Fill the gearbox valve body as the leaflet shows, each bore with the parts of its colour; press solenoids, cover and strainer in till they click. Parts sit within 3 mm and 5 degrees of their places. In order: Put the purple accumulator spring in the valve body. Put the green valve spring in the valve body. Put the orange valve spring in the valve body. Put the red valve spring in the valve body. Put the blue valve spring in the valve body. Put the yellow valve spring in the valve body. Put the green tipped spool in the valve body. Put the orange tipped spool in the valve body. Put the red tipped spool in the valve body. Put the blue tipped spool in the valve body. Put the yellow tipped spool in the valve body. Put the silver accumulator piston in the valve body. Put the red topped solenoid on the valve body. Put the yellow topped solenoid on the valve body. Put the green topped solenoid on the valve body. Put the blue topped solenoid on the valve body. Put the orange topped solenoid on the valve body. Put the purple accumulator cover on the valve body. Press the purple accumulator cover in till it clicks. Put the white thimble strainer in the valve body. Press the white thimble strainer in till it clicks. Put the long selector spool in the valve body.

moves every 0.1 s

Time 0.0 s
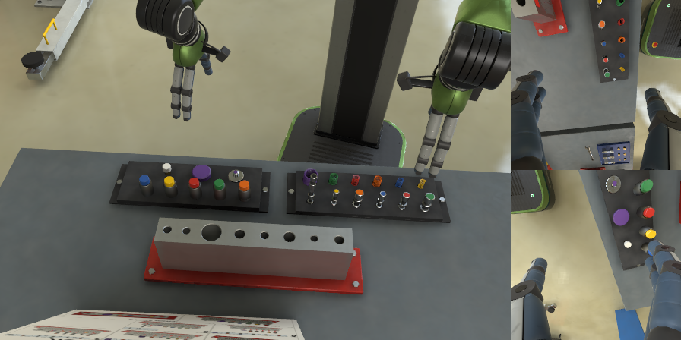C550 R469662439500600500470500405126t500425646i512574647m488574647e499576496 L579647391500600500530500595126t500575645i512426647m488426647e604558449

R501498502t500501500i500499500m500499500 L502498504t500499500i500501500m500501500
R502499502500497500500t500509500i500491500m500491500 L502499503499503500500t500491500i500509500m500509500
R502501502499493500500t500512500i500488500m500488500 L502502503498507501500t500488500i500512500m500512500
R503504502499486501500t500511500i500489500m500489500 L502506502496514501500t500489500i500511500m500511500
R504506503499479501500t500510499i500490499m500490499 L503511502495520502500t500489500i500511500m500511500
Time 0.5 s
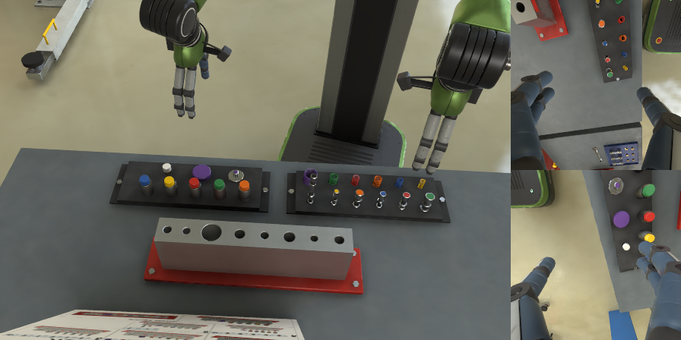C550 R469662439500600500476500403109t500436646i512562647m488562647e500577497 L579648390499600498537502593110t500564646i512437647m488437647e604561451

R507508504499471501500t500511500i500489500m500489500 L503515502494528502500t500489500i500511500m500511500
R508510505499465501500t500511500i500489500m500489500 L504518504494536502500t500489500i500511500m500511500
R511511508499458501500t500512500i500488500m500488500 L506520507494543500500t500489500i500511500m500511500
R513512511500453501500t500511500i500489500m500489500 L509521510495549499500t500489500i500511500m500511500
R515511515501449500500t500511500i500489500m500489500 L512521515496552498500t500489500i500511500m500511500
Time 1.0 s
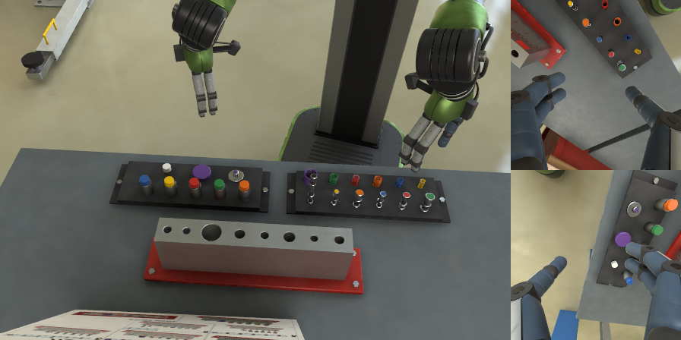C550 R473667441500600498534498406073t500454646i512545647m488545647e507585503 L581657392494600492582509556075t500546646i512455647m488455647e605574461

R518509517502448500500t500507500i500494500m500494500 L514519519498554496500t500489500i500511500m500511500
R520506521503448499500t500509499i500493499m500493499 L518517524500553495500t500496500i500503500m500503500
R523502523503448499500t500503500i500497500m500497500 L520514528502553494500t500485497i500512498m500512498
R525499526502448498500t500507499i500494499m500494499 L523512533503553494500t500496499i500503499m500503499
R526497529501449497500t500519496i500485498m500485498 L524510538504552495500t500485497i500512498m500512498
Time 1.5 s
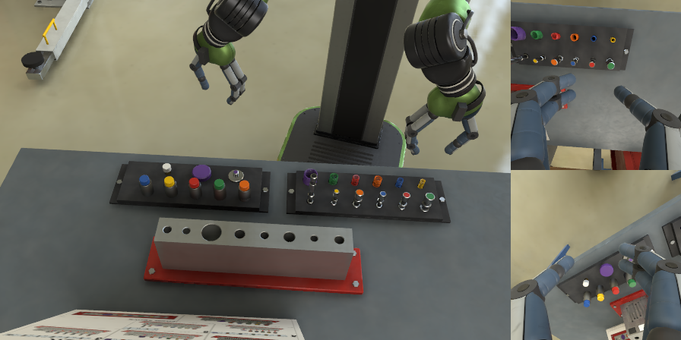C550 R481669449502600502586499448058t500462645i512537646m488537646e518598521 L587663401496600497599504490049t500533644i512466646m488466646e611592481

R527496531501449496500t500506499i500495500m500495500 L526508543505551496500t500504501i500498501m500498501
R526496533501449496500t500496501i500502501m500502501 L527506547505551497500
R526496533500449497500 L529505550504551498500
R525497534499449498500 L530505552503550499500
R523498533498452499500 L530504551502547500500
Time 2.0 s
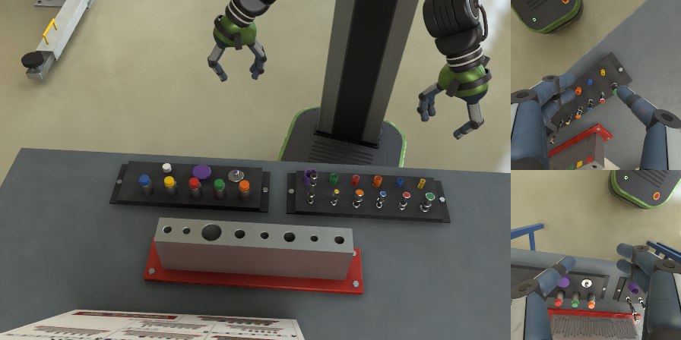C550 R492668462504600506598495520053t500464645i512535647m488535647e526606547 L598666420500600505567504426054t500536645i512465647m488465647e625604507

R521498531497455500500 L529503548500543501500
R517499527496462501500 L525503542498537502500
R514499522495468501500 L520502536497531502500
R511499517496476501500 L515501528496524502500
R508498512496483501500 L511501520496517502500
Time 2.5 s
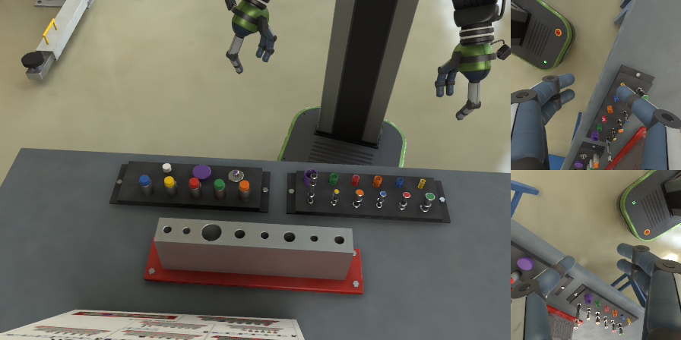C550 R499667473501600502572498570054t500464646i512535647m488535647e531606567 L608667438501600502518502402055t500536645i512465647m488465647e637606532

R505499508497489501500 L507500512497510501500
hold
L502500503500502500500
hold
L500500501
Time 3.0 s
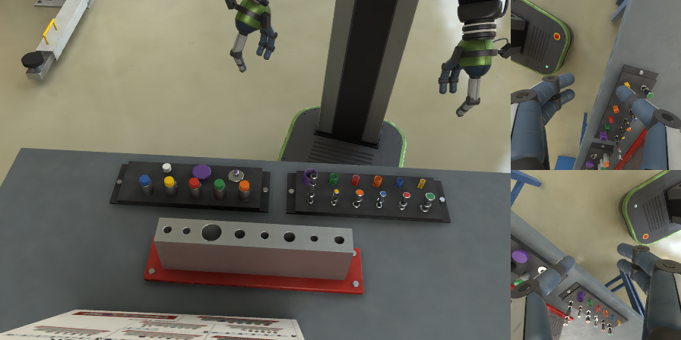C550 R500667474500600500566500575054t500464646i512535647m488535647e532606571 L609667440500600500511500401055t500536645i512465647m488465647e639606537

R500499501
hold
hold
R501499502 L501499502
R501499502
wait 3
L500499501 B502498501
B508491505
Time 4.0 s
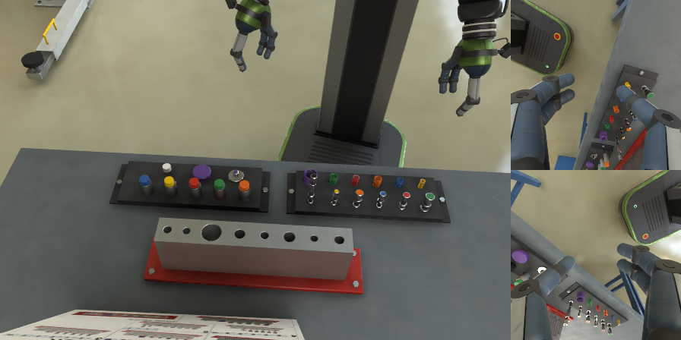C550 R500667475500600500567500575054t500464646i512535647m488535647e532606571 L609667440500600500511500401055t500536645i512465647m488465647e639606537

B516482511
B524474516
B531467521
B537460525
B542455528
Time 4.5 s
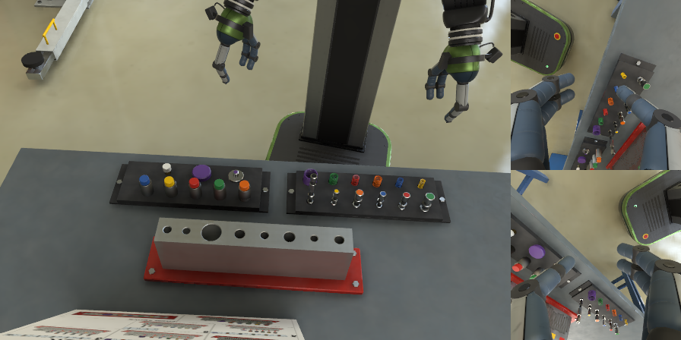C550 R488667461500600499562501579054t500464646i512535647m488535647e514606560 L599667434500600500517500401055t500536645i512465647m488465647e623606532

B545452529
B547450531
B547450531
B546452530
B542456528
